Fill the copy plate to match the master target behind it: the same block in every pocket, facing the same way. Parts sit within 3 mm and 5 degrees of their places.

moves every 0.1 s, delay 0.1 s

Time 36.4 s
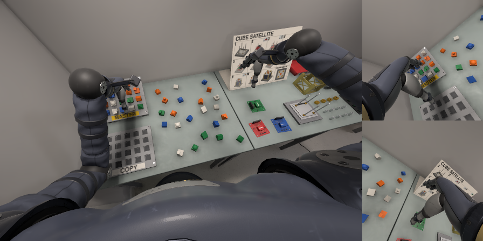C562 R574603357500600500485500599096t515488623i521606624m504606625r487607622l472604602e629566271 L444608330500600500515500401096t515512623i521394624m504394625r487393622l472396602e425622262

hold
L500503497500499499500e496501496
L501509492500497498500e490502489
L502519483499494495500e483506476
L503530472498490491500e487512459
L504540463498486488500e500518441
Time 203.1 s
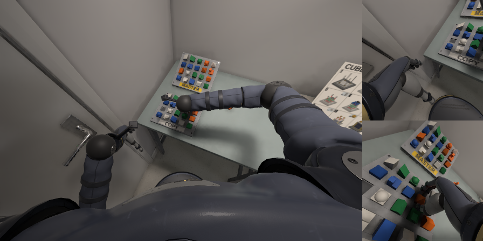C562 R510658351501600501536499593026t515525625i524566625m506566625r490543556l478541551e577586314 L449641299533595500550483415096t515512623i521394624m504394625r487393622l472396602e427629209

Rt500496500i500504500m500504500
Rt500496500
R500500500
R500495499t500497500m500501500
R500488499
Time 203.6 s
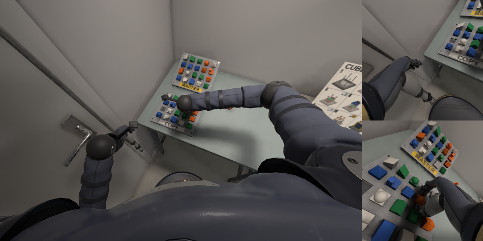C562 R510657351501600501536499593034t515522624i524571626m506570625r490543556l478541551e578585314 L449641299533595500550483415096t515512623i521394624m504394625r487393622l472396602e427629209

R500480500t499500500m500501500r500499502l500499502
R501475501t500499500i500503500m500503500l500499504
R507476501500503500500m500503500r500498505l500499503e508487503
R517481502499506500500l501498503e513486501
R533487504499510500500l501498503
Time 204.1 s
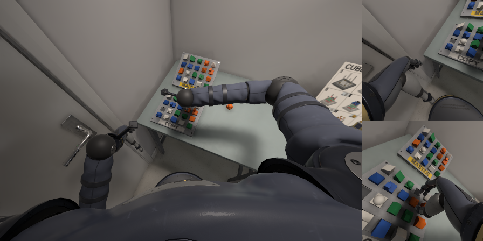C562 R513646351501600501538499592038t515520624i524573626m506573625r490541560l478540555e582580315 L449641299533594500550483415096t515512623i521394624m504394625r487393622l472396602e427629209

R548493505500514500500r500500502l501499503
R561497506500518500500r500500502
R569499507500521500500r500500502l500500502e540489481
R571500507500522500500r500500502
R569501507500521500500r500500502
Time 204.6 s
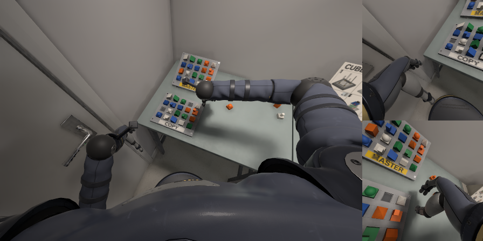C562 R543644354500600501566499576039t515520624i524574626m506574625r490540563l479538558e602575305 L449641299533595500550483415096t515512623i521394624m504394625r487393622l472396602e427629208

R563503507499519500500r500500502l500501501
R554504506500517500500e521492484
R539509504500512500500
R523513502500507500500
R510513501
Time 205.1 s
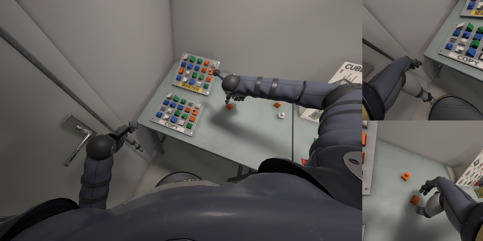C562 R572647356499600500585501553039t515520624i524574626m506574625r490540566l479539560e612573297 L449641299533595500550483415096t515512623i521394624m504394625r487393622l472396602e427629209

R503510501500501499500
R500506500
hold
hold
hold
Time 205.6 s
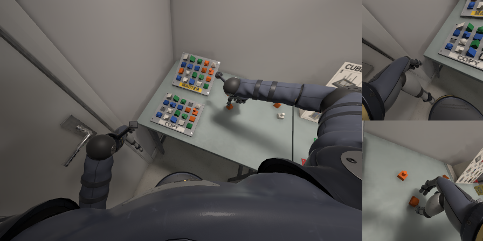C562 R574651356500600500586500551039t515520624i524574626m506574625r490540566l479539560e612574297 L449641299533595500550483415096t515512623i521394624m504394625r487393622l472396602e427629209

R499507500
R499514500500501500500
R499517500
R500517500t500504500i500495500m500495500
R500513500t500510500
